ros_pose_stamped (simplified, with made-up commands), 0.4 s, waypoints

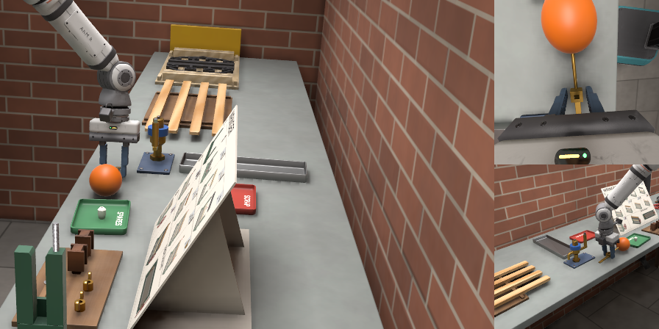R 431 329 19, 4 -15 -99, -98 -20 -1, 35. Camera 1023 -1226 636, -16 93 -33, 98 20 7
pose: {position: {x: 0.4306, y: 0.3294, z: 0.0189}, orientation: {x: 0.773, y: -0.629, z: 0.061, w: 0.046}}
gripper: {position: 0.0353}

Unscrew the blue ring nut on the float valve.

pose: {position: {x: 0.4453, y: 0.3697, z: 0.1503}, orientation: {x: 0.739, y: -0.673, z: 0.036, w: 0.026}}
gripper: {position: 0.0623}
